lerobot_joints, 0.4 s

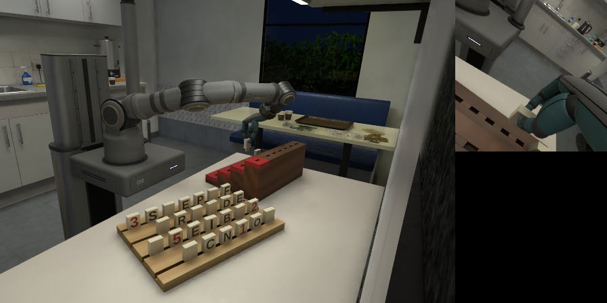R joints -10 71 70 52 -30 108 -103, 376 301 968, -5 -17 -98, -98 19 1, 2, tips 13 29 104, 13 50 105, 6 38 53. Torso joints 550. Base. Camera 842 -627 1274, -48 81 -32, 85 52 4
{"j1.pos": -10.2, "j2.pos": 70.6, "j3.pos": 70.5, "j4.pos": 51.7, "j5.pos": -29.5, "j6.pos": 108.4, "j7.pos": -103.0, "grip.pos": 3, "thumb_x.pos": 12.8, "thumb_y.pos": 29.1, "thumb_z.pos": 103.7, "index_x.pos": 13.4, "index_y.pos": 50.2, "index_z.pos": 105.1, "middle_x.pos": 5.8, "middle_y.pos": 38.2, "middle_z.pos": 52.8, "t1.pos": 550.1, "forward.pos": 0.0, "left.pos": 0.0, "turn_left.pos": 0.0}

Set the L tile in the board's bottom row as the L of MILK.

{"j1.pos": -11.8, "j2.pos": 71.5, "j3.pos": 69.8, "j4.pos": 50.9, "j5.pos": -30.6, "j6.pos": 108.0, "j7.pos": -104.6, "grip.pos": 0, "thumb_x.pos": 13.7, "thumb_y.pos": 35.8, "thumb_z.pos": 101.9, "index_x.pos": 14.4, "index_y.pos": 43.2, "index_z.pos": 103.0, "middle_x.pos": 5.8, "middle_y.pos": 38.2, "middle_z.pos": 52.7, "t1.pos": 550.2, "forward.pos": -0.1, "left.pos": 0.1, "turn_left.pos": 0.0}
